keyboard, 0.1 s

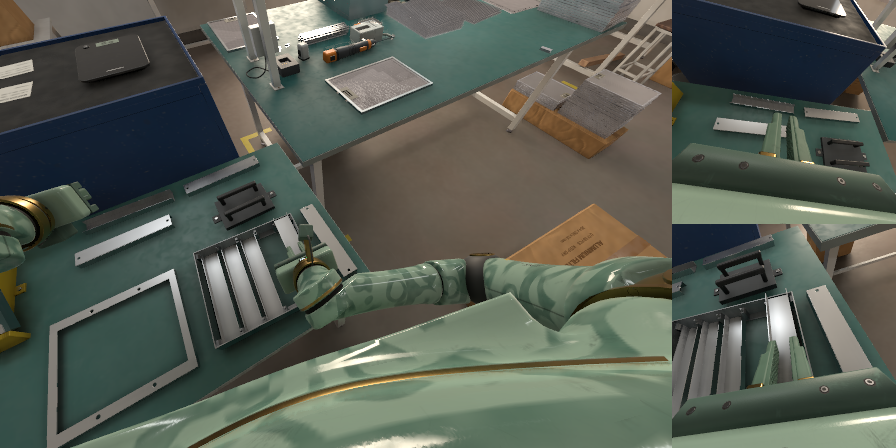R -92 510 238, -35 63 69, 89 0 46, 17. L -451 335 255, -37 58 73, 89 0 45, 9. Base. Head -17 59. Camera 565, 0 86 52, 100 0 0

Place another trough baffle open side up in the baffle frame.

R> f1 z3
